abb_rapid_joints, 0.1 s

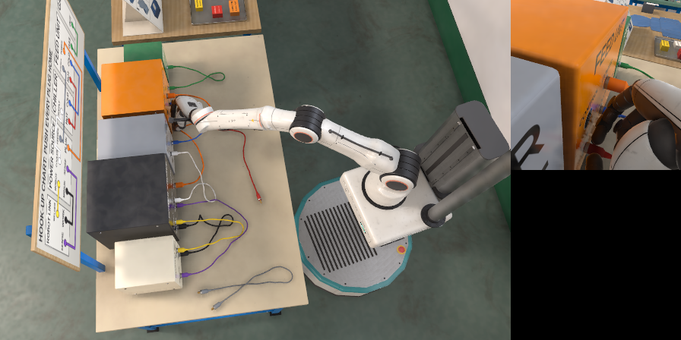R joints 38 66 58 134 -31 -57, 723 -592 48, 45 -9 -89, -19 -98 0, 4, tips 24 49 154, 28 85 157, 9 64 89, -15 62 79, -32 60 72. Torso joints 584. Base. Camera 733 341 1683, -15 -35 -93, -94 33 3
MoveAbsJ [38.2,65.7,57.6,133.5,-31.2,-56.9], vmax, fine, tool0;
g_MoveTo 4.1;
Set_thumb [23.8,48.9,154.2];
Set_index [28.3,85.0,157.2];
Set_middle [9.1,63.7,89.2];
Set_ring [-14.9,61.5,79.3];
Set_little [-31.6,59.9,72.2];
Set_torso [584.4];
Set_base [0.0,0.0,0.0];

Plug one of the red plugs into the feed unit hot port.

MoveAbsJ [38.7,62.9,61.3,132.1,-30.4,-55.7], vmax, fine, tool0;
g_MoveTo 12.3;
Set_thumb [23.8,42.9,154.3];
Set_index [25.3,92.0,156.2];
Set_middle [9.1,60.5,100.2];
Set_ring [-14.3,59.0,86.1];
Set_little [-30.6,56.4,79.9];
Set_base [-0.1,0.0,0.0];
